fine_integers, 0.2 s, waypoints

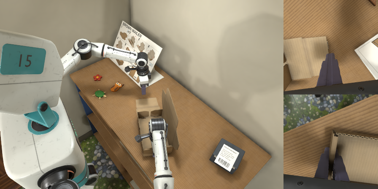R 454 -136 16, 0 0 -100, 36 93 0, 9. L 590 222 58, 3 -2 -100, 35 94 -1, 0. Base. Camera 180 -496 979, 32 58 -75, 87 -49 0
45366,-13648,1587,5730,30839,-14,900,59030,22195,5774,5566,30539,-207,0,0,0,0

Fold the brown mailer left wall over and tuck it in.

45367,-13650,1547,5755,30879,-37,661,59364,23489,2971,5623,30885,-68,0,1,1,0
